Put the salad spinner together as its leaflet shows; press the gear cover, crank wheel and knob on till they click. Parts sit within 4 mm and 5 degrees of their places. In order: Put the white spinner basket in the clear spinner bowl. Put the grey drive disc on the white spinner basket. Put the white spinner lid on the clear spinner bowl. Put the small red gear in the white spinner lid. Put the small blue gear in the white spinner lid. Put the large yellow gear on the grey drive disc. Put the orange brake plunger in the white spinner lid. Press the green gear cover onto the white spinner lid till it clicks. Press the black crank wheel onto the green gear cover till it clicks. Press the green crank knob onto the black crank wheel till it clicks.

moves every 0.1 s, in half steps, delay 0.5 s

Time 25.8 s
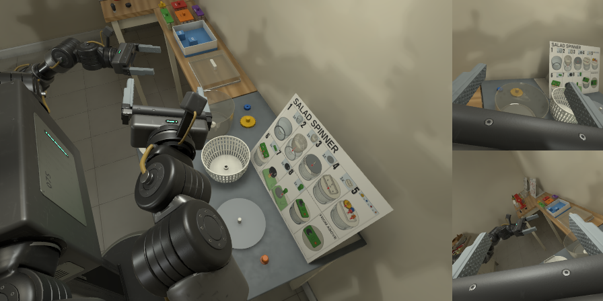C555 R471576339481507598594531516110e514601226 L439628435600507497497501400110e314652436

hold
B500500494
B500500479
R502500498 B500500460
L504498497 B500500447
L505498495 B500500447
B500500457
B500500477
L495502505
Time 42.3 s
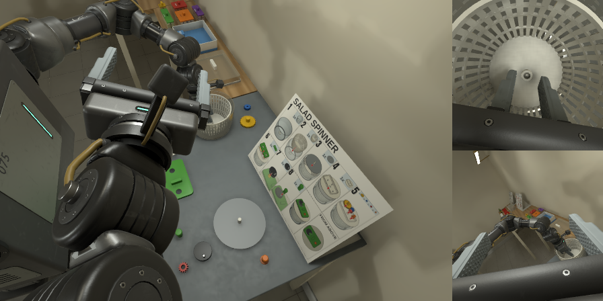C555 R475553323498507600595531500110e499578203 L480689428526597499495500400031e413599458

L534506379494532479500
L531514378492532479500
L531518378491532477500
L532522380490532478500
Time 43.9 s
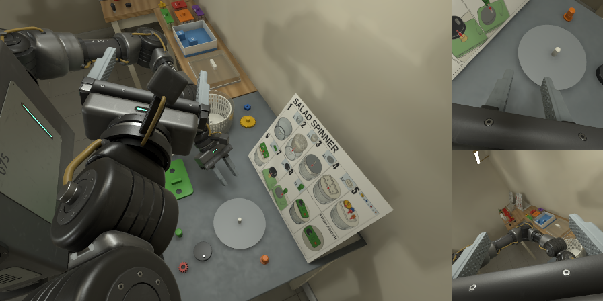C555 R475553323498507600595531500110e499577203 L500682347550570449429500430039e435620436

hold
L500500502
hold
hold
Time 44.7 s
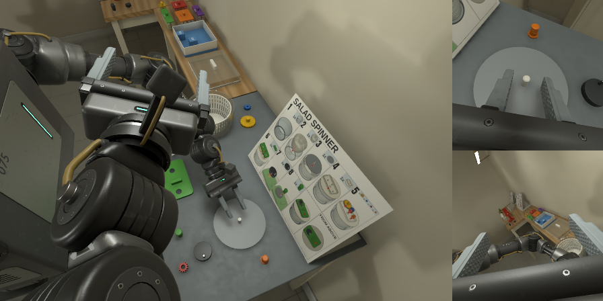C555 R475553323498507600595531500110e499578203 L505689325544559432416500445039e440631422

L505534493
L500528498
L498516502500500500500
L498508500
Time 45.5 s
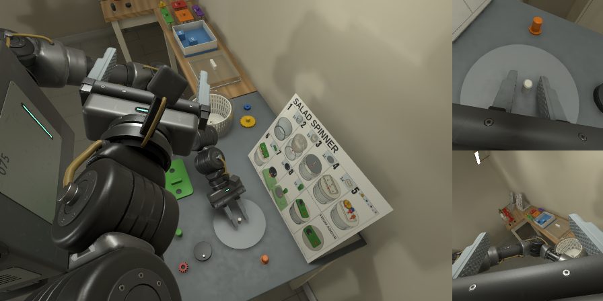C555 R475553323498507600595531500110e499578203 L508698320544559432416500445029e442636415

L500500500
hold
hold
hold
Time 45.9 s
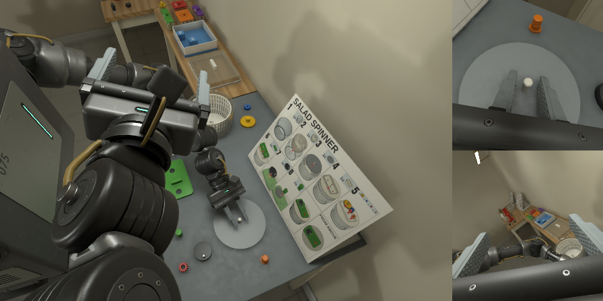C555 R475553323498507600595531500110e499578203 L508698320544559432416500446028e442636415

hold
L494478520500496500500e496484523
L486456542500490500500
L479438569500482500500
L472438587500478500500
L469440600500476500500
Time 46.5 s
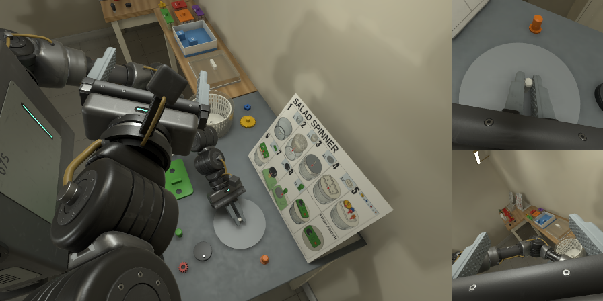C555 R475553323498507600595531500110e499578203 L508698320544559432416500446010e442636415

L469442602500476500500
L469446602500474500500
L467450604500474500500
L466454608498472500500
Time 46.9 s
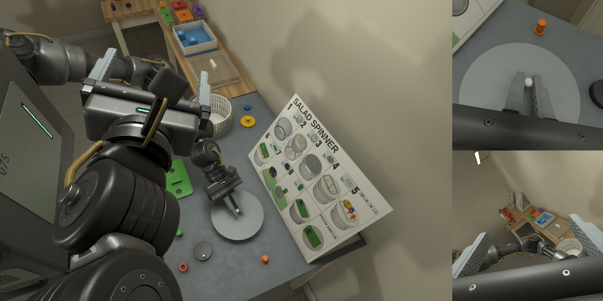C555 R476553322498507600595531500110e499578203 L505691327548559435420500440011e438632423

L466458608500472500500e423458564
L466462608500472500500e422456558
L467464610500472500500e419454553
L465468611500472500500
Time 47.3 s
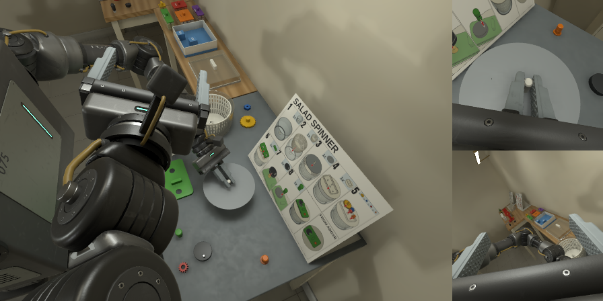C555 R475553323498507600595531500110e499578203 L499680348559559445431500427011e426626440

L463472613500472500500
L461478616500472500500
L462482617500472500500
L461490616500472500500
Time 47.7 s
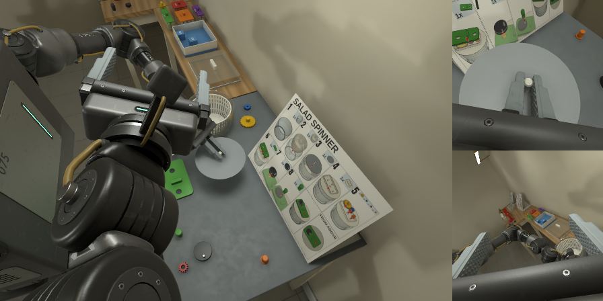C555 R475553323498507600595531500110e499578203 L492671369568559457447500415011e411618453

L461500616500470500500
L463512613500470498500
L465520605502474498500
L473522581502480500500
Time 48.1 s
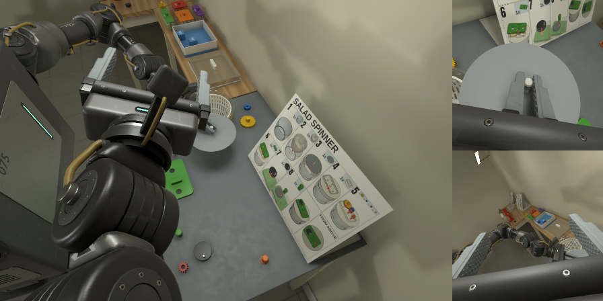C555 R475553323498507600595531500110e499578203 L485665392575559471464500407011e392609461

L483518550500486500500
L492512524
L496506511
hold
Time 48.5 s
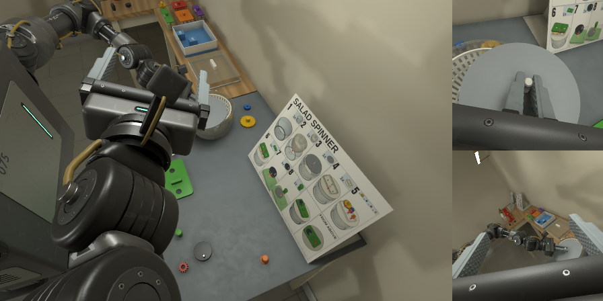C555 R475553323498507600595531500110e499578203 L477665416580559487484499401011e375602464

hold
hold
L520500498
L540500496e537508501
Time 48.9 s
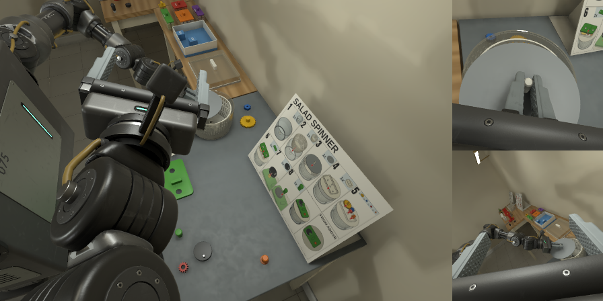C555 R475553323498507600595531500110e499578203 L474669428581559495494500400011e369600464

L550504496500498500500e547514499
L542508496
L524514497
L508518500
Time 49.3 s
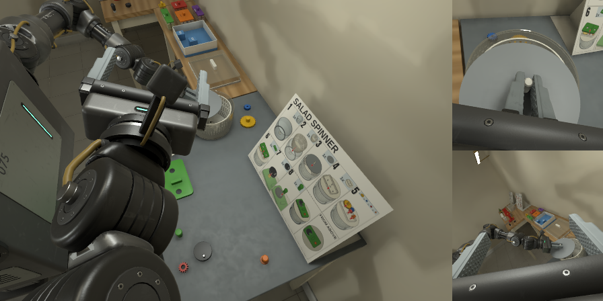C555 R475553323498507600595531500110e499578203 L473669428581559495494500400011e369600464

L498520500
L498520500
L500514500
hold
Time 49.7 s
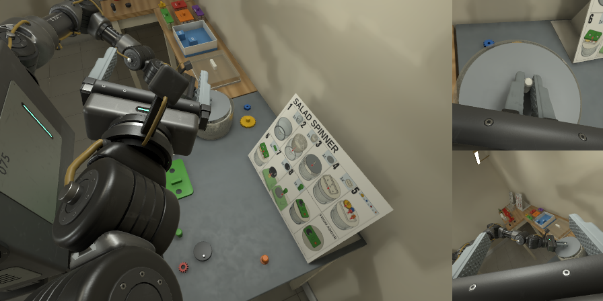C555 R476553323498507600595531500110e499577203 L482670427581559496495500400011e376603464

hold
hold
hold
L500502498500500502515
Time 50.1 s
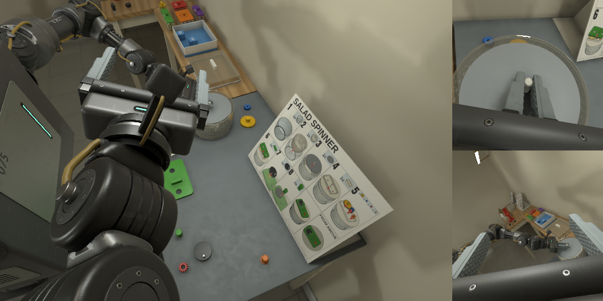C555 R475553323498507600595531500110e499578203 L482674428581559496495500400011e378605464

hold
hold
hold
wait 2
L500470500
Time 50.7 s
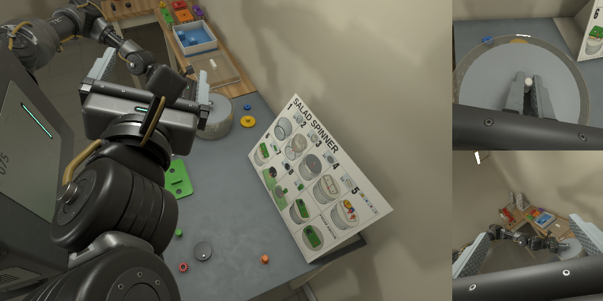C555 R475553323498507600595531500110e499578203 L483674428581559496495500400011e378606463

L496444499500504500500
L478436492500516500500
L457446486500528500540
L444464482500534502540
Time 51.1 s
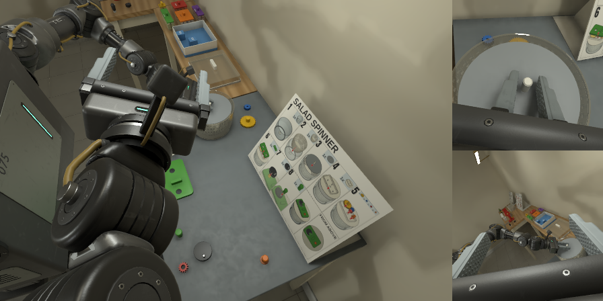C555 R475553323498507600595531500110e499578203 L483675427580559496495500400026e379606463

L439480481500538502540
L441494479500540502540
L441500481500540502540
L441506481500540502540
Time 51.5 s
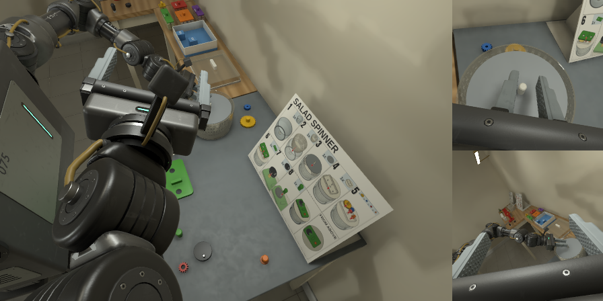C555 R476553323498507600595531500110e499578203 L480665426580559491488500401026e375601465

L439510481500538502529
L437514482500538502500
L437516482500538502500
L437522482500540502500
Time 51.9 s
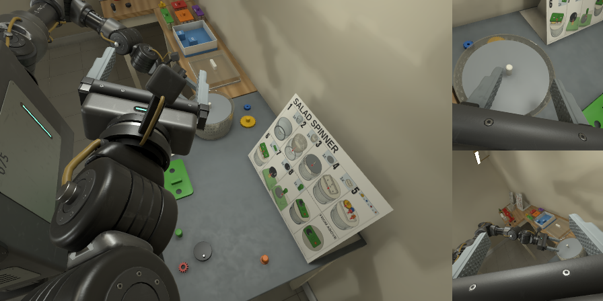C555 R475553323498507600595531500110e499578203 L468661423574560471463501407074e365593465

L438526484500540502500
L437532482500540502500
L438538484500538502500
L437550482500538502500
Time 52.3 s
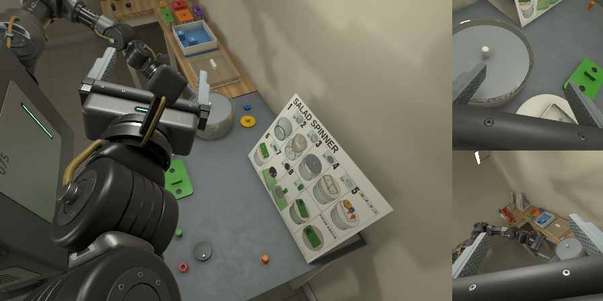C555 R475553323498507600595531500110e499578203 L456663419564561453440500420110e359589464

L438564486502538502500
L449578488502532502500
L462582491500524500500
L476566494
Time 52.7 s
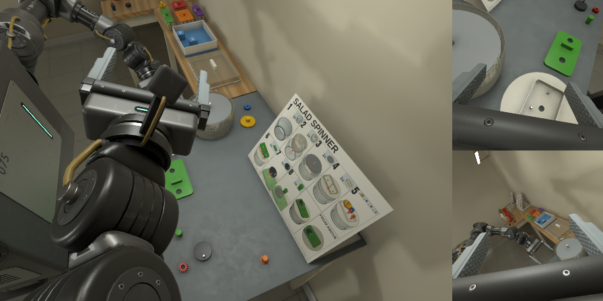C555 R475553323498507600595531500110e499578203 L443669416548562438421500439110e357588464

L489540498500504500500
L498516498
hold
L500500500
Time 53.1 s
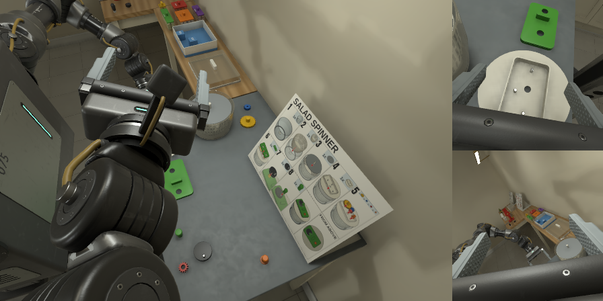C555 R475553323498507600595531500110e499577203 L432682413532563429409500459110e361593464

hold
hold
hold
L506510487500502500496
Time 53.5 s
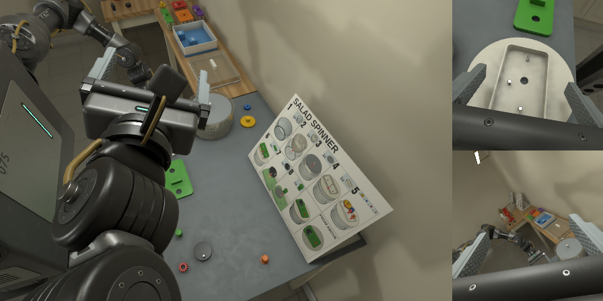C555 R475553323498507600595531500110e499577203 L430690412529563428407500463110e365598464

L513522475500502502493
L515530473e528524499
L512532479e528520499
L506530489
L501526496
L498518500
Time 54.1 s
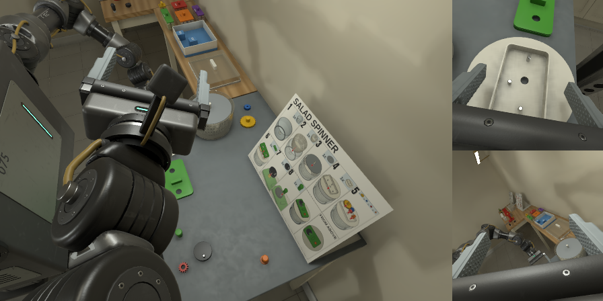C555 R475553323498507600595531500110e499578203 L430690412529563428407500463110e365599464

hold
hold
L502498500502500500460
L502498500502500500460
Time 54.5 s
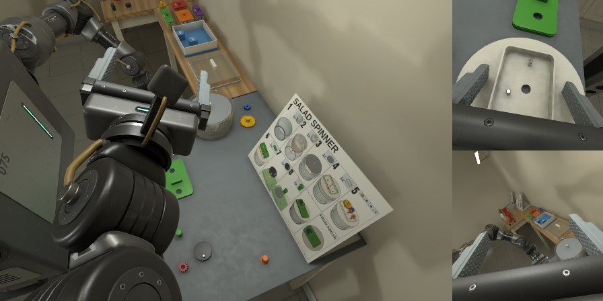C555 R476553323498507600595531500110e499578203 L433697407528563427407499464103e371603464

L500500500500500500460
L498500500500500500460
L500500500500500500490
L500500500500500500490
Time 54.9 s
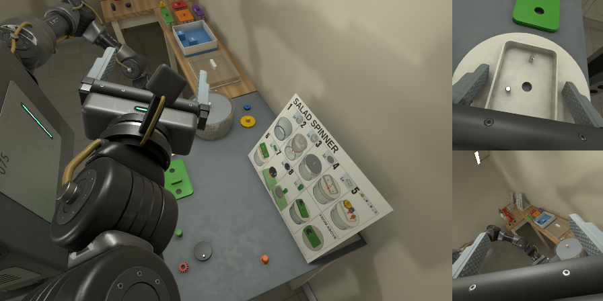C555 R475553323498507600595531500110e499578203 L432699407528563428407499463103e371605464

L500500500500500500490
hold
hold
hold
